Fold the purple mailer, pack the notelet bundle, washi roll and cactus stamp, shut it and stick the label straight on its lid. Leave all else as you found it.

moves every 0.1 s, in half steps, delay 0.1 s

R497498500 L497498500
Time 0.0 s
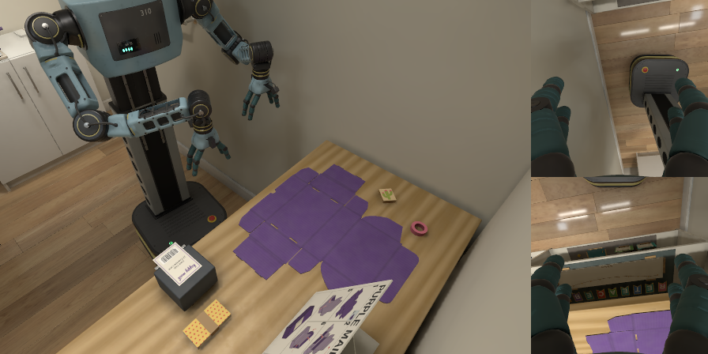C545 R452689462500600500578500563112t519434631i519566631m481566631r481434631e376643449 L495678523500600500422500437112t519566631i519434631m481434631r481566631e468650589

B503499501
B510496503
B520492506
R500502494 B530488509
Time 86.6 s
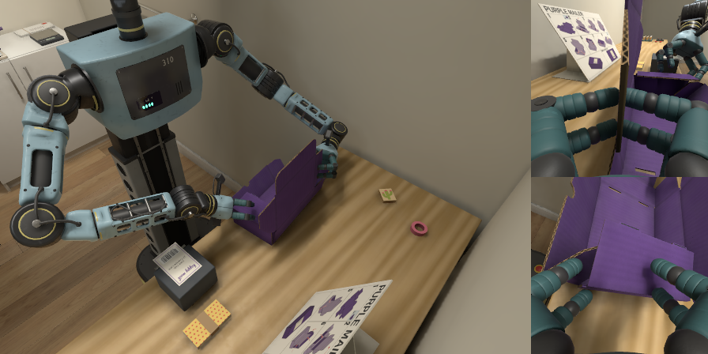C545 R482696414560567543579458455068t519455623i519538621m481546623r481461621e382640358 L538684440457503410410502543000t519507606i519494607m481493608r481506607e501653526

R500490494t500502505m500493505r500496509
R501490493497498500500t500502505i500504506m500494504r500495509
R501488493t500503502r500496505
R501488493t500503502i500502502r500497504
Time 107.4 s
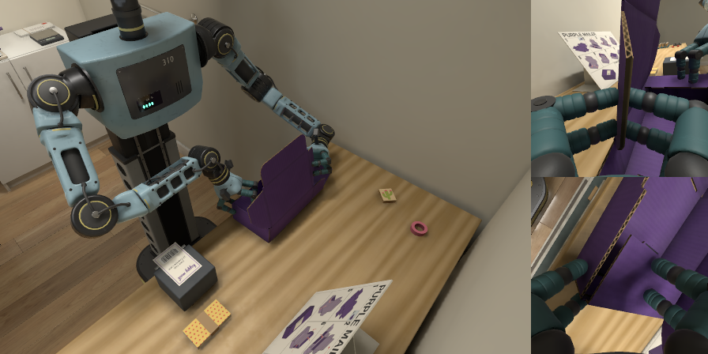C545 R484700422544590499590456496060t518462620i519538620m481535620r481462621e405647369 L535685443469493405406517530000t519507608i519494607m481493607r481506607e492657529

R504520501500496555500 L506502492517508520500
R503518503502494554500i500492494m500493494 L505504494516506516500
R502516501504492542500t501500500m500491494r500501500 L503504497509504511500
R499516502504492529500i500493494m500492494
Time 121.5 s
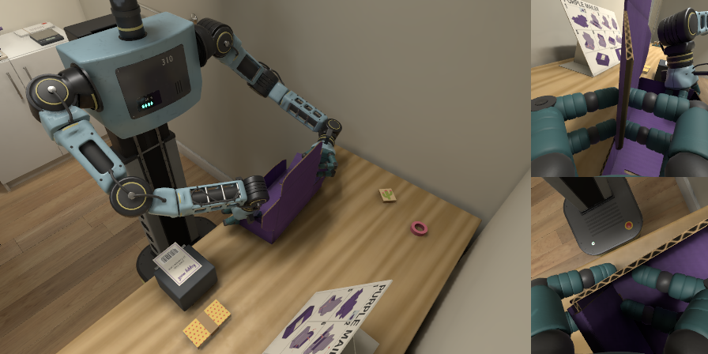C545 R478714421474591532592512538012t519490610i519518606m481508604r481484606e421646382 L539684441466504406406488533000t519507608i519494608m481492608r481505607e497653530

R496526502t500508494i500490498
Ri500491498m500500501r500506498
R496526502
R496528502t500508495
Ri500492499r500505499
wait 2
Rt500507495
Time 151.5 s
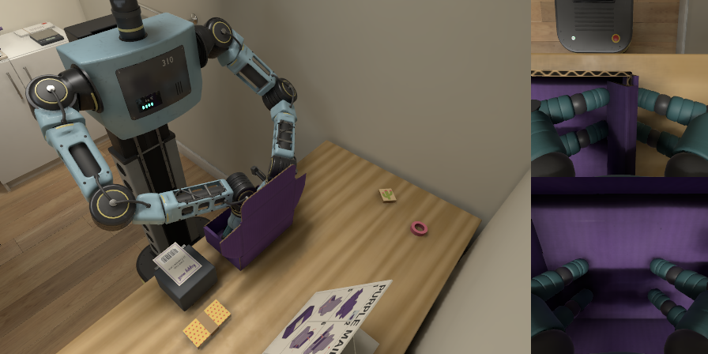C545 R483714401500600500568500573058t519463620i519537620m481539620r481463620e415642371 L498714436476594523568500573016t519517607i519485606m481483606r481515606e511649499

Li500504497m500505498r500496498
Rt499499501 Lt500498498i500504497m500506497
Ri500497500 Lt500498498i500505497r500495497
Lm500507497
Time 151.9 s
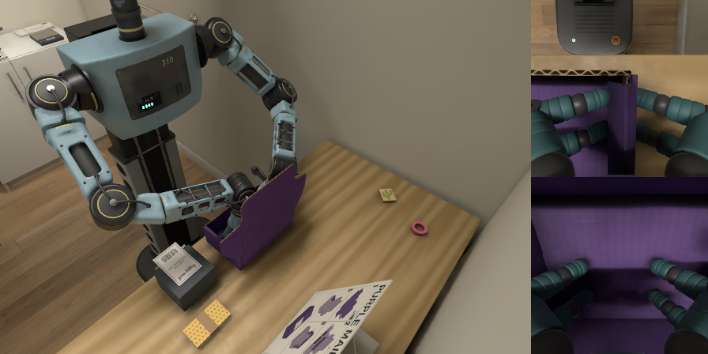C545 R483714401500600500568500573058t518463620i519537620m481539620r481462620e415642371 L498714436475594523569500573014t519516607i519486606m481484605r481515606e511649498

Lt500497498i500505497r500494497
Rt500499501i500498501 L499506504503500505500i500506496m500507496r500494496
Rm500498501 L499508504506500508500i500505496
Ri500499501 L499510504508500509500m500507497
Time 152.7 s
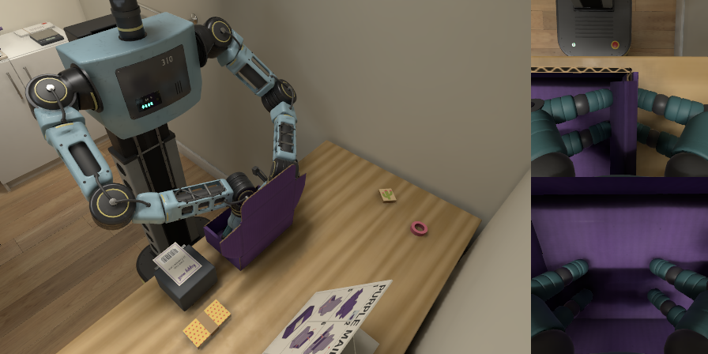C545 R483714401500600500568500573058t518463620i519537620m481539620r481462620e415642371 L498714436473592527569499573011t519515606i519488605m481486605r481514605e511650496

Rt500498501
hold
Rt501498501
Ri500501501 L499522504508496515500
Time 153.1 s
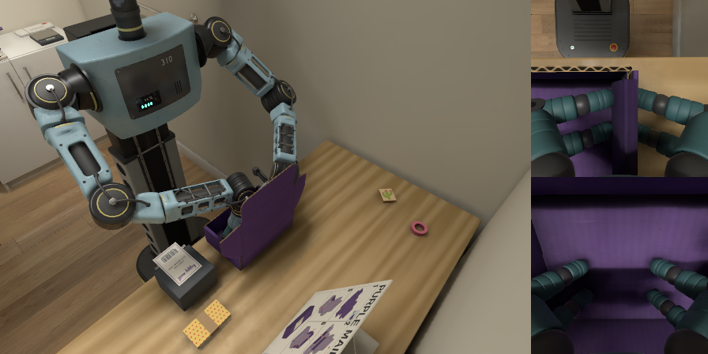C545 R483714401500600500568500573058t518463620i519537620m481538620r481462620e416642371 L498714436473592529570498572010t519515606i519489604m481488605r481515605e511650495

hold
Rt500498501r500499500
hold
Ri500502501
Rt500498501 L500520506t500496496i500504497m500505496r500492495
Rr500499501 L500518506504498511500t500495496i500505497m500507495r500490494
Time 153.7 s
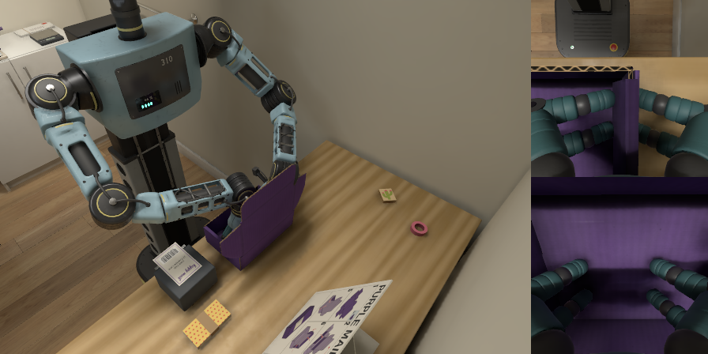C545 R483714401500600500568500573058t519462620i519537620m481537620r481462620e415642371 L497714436473592529569498572010t519515607i519489604m481488605r481515605e511650495

L500514506499498507500
Rm500499501 L502508504495498503500i500505497r500490494
Rt500497502i500503502 L500502503491496498500i500504497
L500498503490496497500t500496496
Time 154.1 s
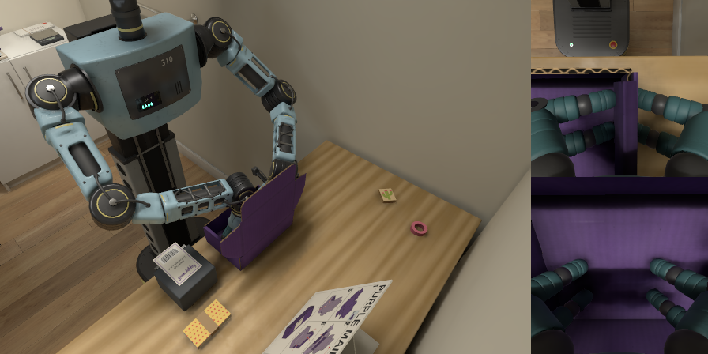C545 R483715401500600500568500573058t519462620i519537620m481537620r481462620e415642371 L498714436475593527570498572007t519514606i519491603m481490604r481514605e511650496

L500496503488496495500
Ri500504501 L499494502491498498500
Rm500500501
Ri500505501 Lm500506494
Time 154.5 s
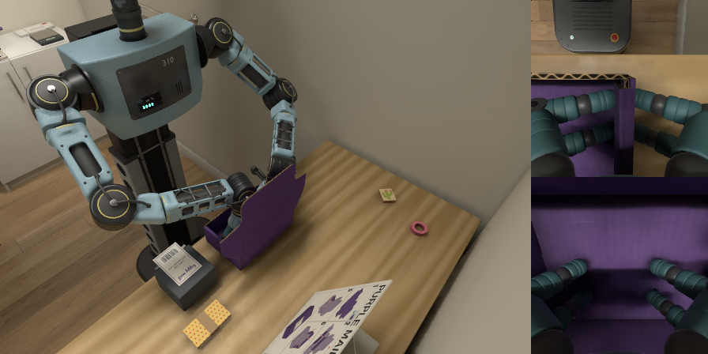C545 R483714402500600500568500573058t519462620i519536620m481537620r481462620e415642371 L498714436478595522569499573007t519513606i519490603m481489605r481513605e511650499

hold
Rm500501501
Ri500506501
hold
Rr500499501
Ri500506501m500501501
hold
Rm500502501 L500500500500500500500
Lt500497497r500491493
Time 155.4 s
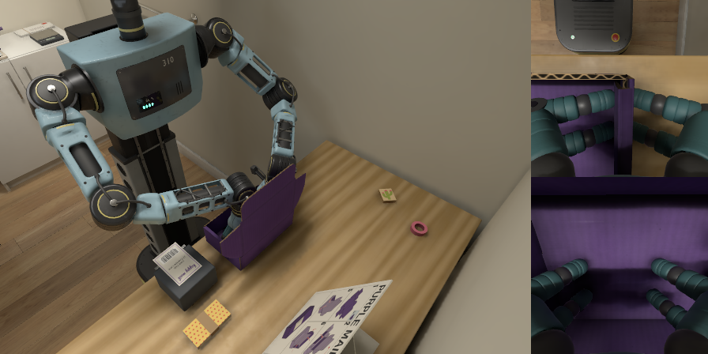C545 R483714402500600500568500574060t519462620i519538620m481537620r481462620e415642371 L498714436477595522568500573007t519513606i519490603m481489605r481513606e511649500

Rt499497501
hold
Ri500504502 L500500500500500500500
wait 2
Rt500498501m500503501
L500500500500500500500
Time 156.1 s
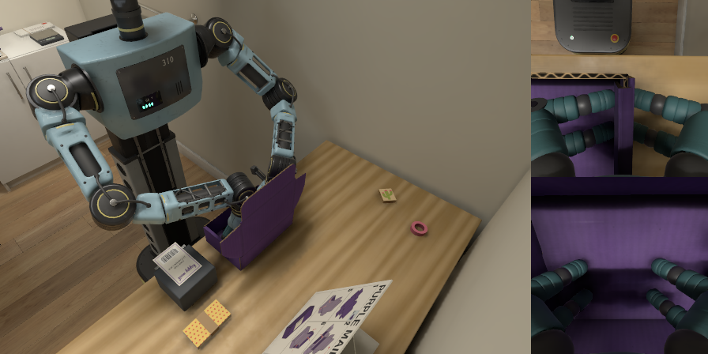C545 R483714402500600500568500573061t518462620i519539620m481537620r481462620e415642371 L498714436477595523568499573006t519513606i519490603m481490604r481512605e511650499

Rr500498501
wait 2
Rt501498501 L500498500499500502500t500498498i500504498m500505496r500493494
L500496500499502504500t500499499i500501499m500502498r500497498
Lt500501500i500499500m500499500r500501500
Rm500504501 L500496500502500504500t500503500i500498500m500498500r500503500
Ri500503501 L499496502502500504500
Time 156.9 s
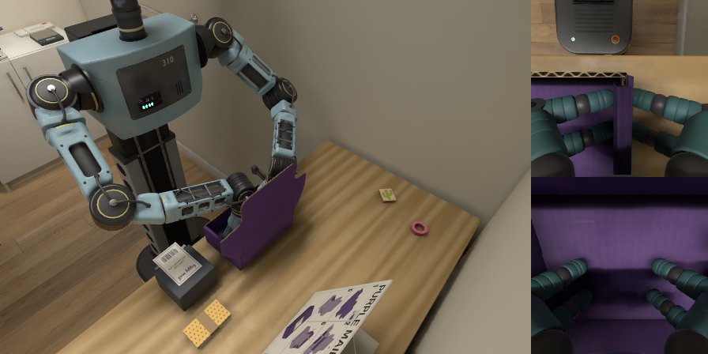C545 R483714402500600500568500574061t519462620i519539620m481537620r481462620e415642371 L498714436476594523569500573009t519514606i519489604m481488605r481514606e511649499

hold
Ri500503502m500504502 Li500500499
L500500500t500497502i500496504m500497503r500498503
Rt500498502i500502502 Li500496505
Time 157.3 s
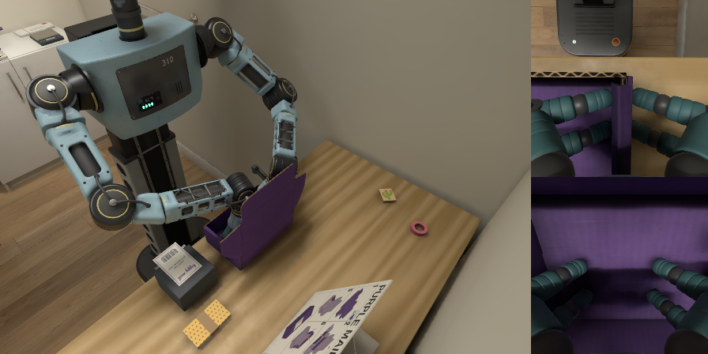C545 R483714401500600500568500574061t519462620i519539620m481537620r481462620e415642371 L498713436474594524568500573013t519516607i519487604m481486606r481515606e511649499

Lt500497502m500497503r500498503
Lt500496501i500498502r500502501
Ri500502501m500505501 Lt500497498i500505497m500506497r500495497
Lt500494495i500512492m500513492r500489492
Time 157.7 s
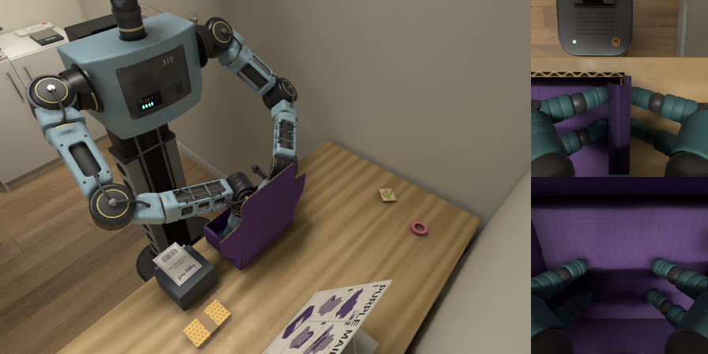C545 R483714402500600500568500574061t519462620i519539621m481537620r481462620e415642371 L498713437474594523569500573013t519512609i519483609m481483609r481515609e512649499

Rt499498501r500498501 Lt500491492i500516488m500517487r500484488
Ri500502501 Lt500492493i500513491m500514489r500487490
Lt500494495i500510493m500510492r500489492
Ri500502501m500506501
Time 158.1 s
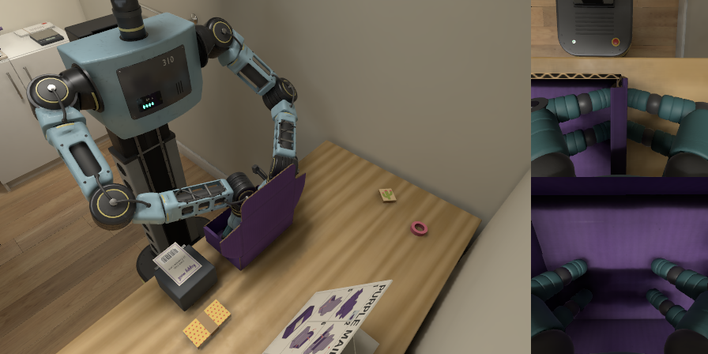C545 R483714402500600500568500573061t518461620i519538620m481537620r481462620e415642371 L498714437474594523568500573003t519510606i519490606m481490606r481510606e511650499

Rt500499501
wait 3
Rm500506501 L498498496502500501500t500496497i500507495m500508493r500491494
L498500496503500503500i500506495m500507494r500493495
L497504495505500504500t500497498i500505496m500506495r500493496
Rt500500501 L497506495506502505500r500494496
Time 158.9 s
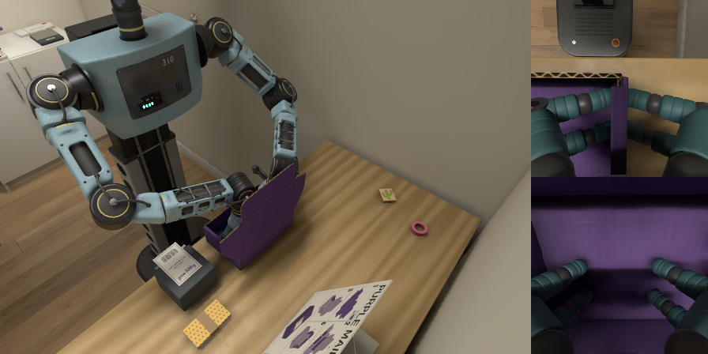C545 R483714402500600500568500573061t518461620i519538620m481539620r481462620e415642371 L498714437474593524568500573004t519510606i519490606m481490606r481510606e511650499

L497510495506502508500t500497498i500504497m500505495r500494497
L495512496508502509500m500505496r500495497
L495516496509500511500
Ri500501501 L495520496512500510500i500505496m500504497r500494497
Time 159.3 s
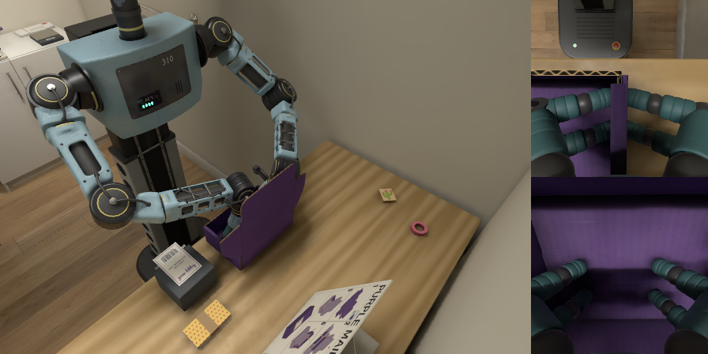C545 R483714402500600500568500573061t518461620i519538620m481539620r481462620e415642371 L498714437472592526568501573004t519510606i519490606m481490606r481510605e511650497

Rt501500500r500499500 L495522496512500510500
Rm500503500 L497522497514502512500
hold
Ri500501501 L495522496
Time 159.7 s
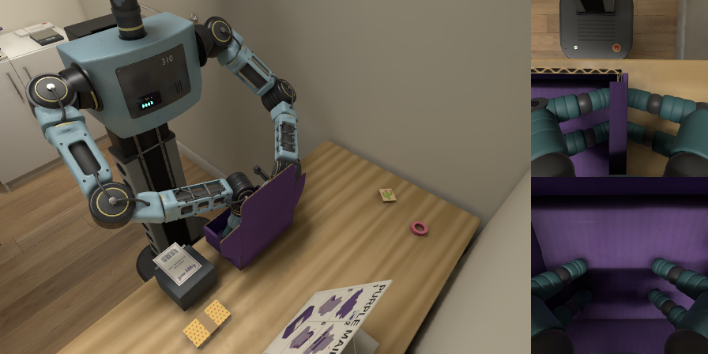C545 R483714402501600500568500573061t519462620i519538620m481539620r481462620e415642371 L498714437470592527568501573004t519510606i519489606m481490606r481510604e511650497

hold
Rm500502501r500499501
Rt500501501
hold
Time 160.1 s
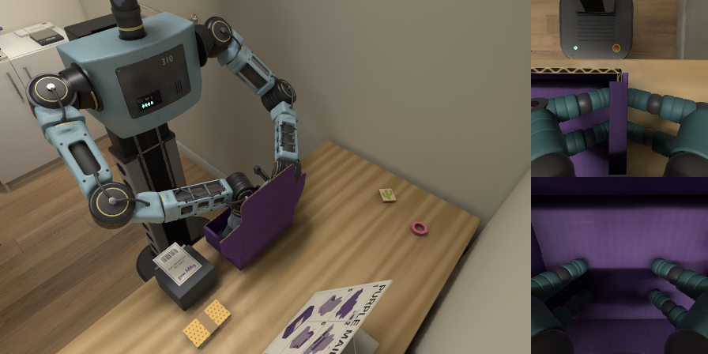C545 R483714402501600500568500573061t519462620i519538620m481539620r481462620e415642371 L498714437470592527568501573004t519510606i519489606m481490606r481510604e511650496

hold
Rm500501501 L497516497512502505500
L497512497511502499500t500498499r500495498
L497506497511502493500
Rt499501501 L497502497511502491500
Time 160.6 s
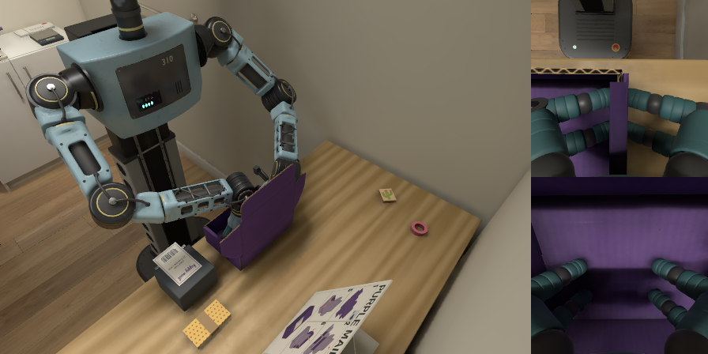C545 R483714402501600500568500573061t519462620i519538620m481539620r481462620e415642371 L498714437472592527568500573004t519510606i519489606m481489606r481510604e511650496

Rm500500501
Rr500500501 L495506496511502499500
Rt500501502 L495510496510502503500
Rm500499501 L495512496510500506500
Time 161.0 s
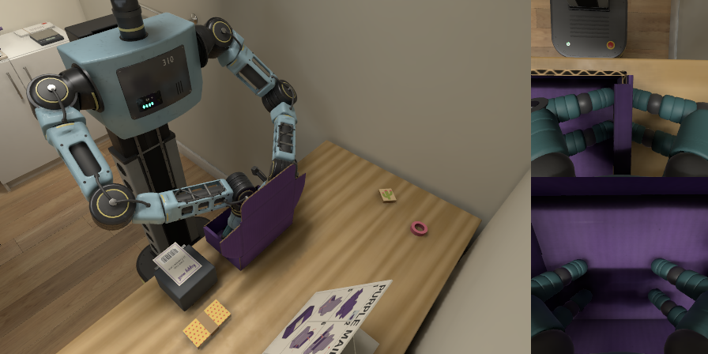C545 R483714402500600500568500573060t518462620i519538620m481539620r481462620e415642371 L498714437476592529568495573005t519511606i519490606m481489606r481510605e511650496

L495516496512500507500
L495520496514500509500
Ri500500501 L497522497514502509500
Rt500501501m500498501 L497524497512502510500
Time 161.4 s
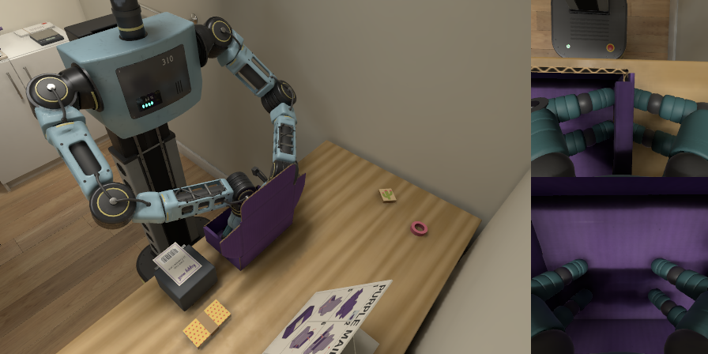C545 R483714402500600500568500573060t518462620i519538620m481539620r481462620e415642371 L498714437474591531567494574005t519511606i519490606m481489606r481510605e511650494

L497524497512502510500
hold
hold
Rm500497500
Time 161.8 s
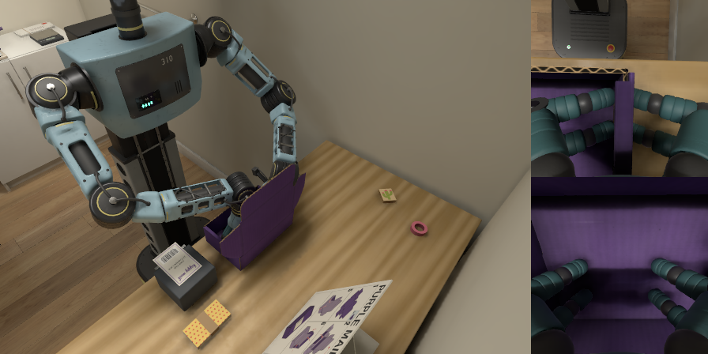C545 R483714402500600500568500573060t518462620i519538620m481539620r481462620e415642371 L498714437474591531568495573005t519511606i519490606m481489606r481510605e511650494

hold
hold
R496518499m500497500 L497516497512500507500t500498499i500502498m500502498r500497499
R497514500 L497510497508500506500t500500501i500500501m500500501r500500501
R497510500500500500500t500501500m500497500 L496502499505500504500t500502500i500498500m500498500r500502500
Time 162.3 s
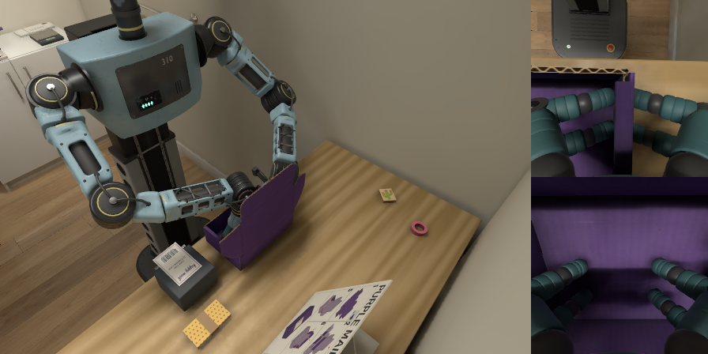C545 R483714402500600500568500573060t518462620i519538620m481539620r481462620e415642371 L498714437474592530567495574005t519511606i519490606m481489606r481510605e511650494

R497506500 L496498499503500503500t500504500i500496500m500496500r500504500
R497506500m500497500r500501500 L496496499503500503500t500511500i500489500m500489500r500510501
L496496499503500503500t500512502i500489502m500489502r500513503
R497506500t501501500 L497490497502500501500t500508502m500492502r500510503
